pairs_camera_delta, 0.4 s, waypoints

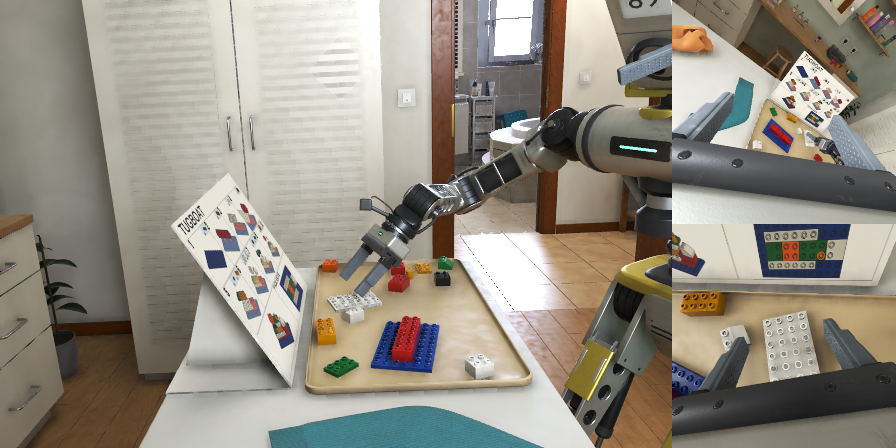R 36 115 1156, -65 76 -1, -29 -23 93, 87. L 357 -142 645, -91 37 18, -11 -64 76, 110. Base. Camera 1263, -5 -96 -26

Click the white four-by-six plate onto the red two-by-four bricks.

R: position x=+2 y=+28 z=+8 grip=-1 | L: position x=+0 y=+0 z=+0 | base forward=+0 left=+0 turn_left=+0.0
